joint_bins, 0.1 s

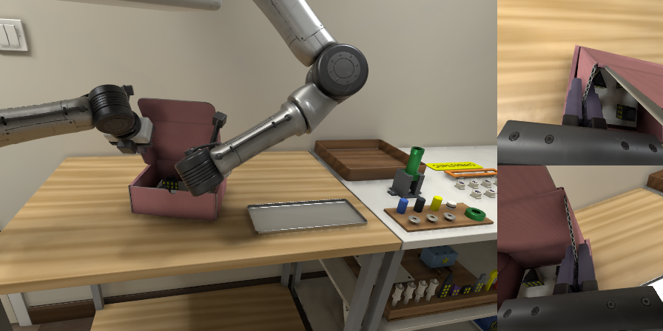R joints -47 19 -52 102 -99 -104 124, 2 -203 954, 67 -72 -20, -74 -68 -1, 2. L joints 17 19 -105 120 -29 -74 65, 144 -74 965, 51 -51 -70, -70 -71 1, 2. Torso joints 648. Base. Camera -543 204 1239, 66 -63 -41, -67 -74 5

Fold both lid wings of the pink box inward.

127 121 135 117 118 128 134 1 126 131 125 123 111 136 137 0 127 128 128 128
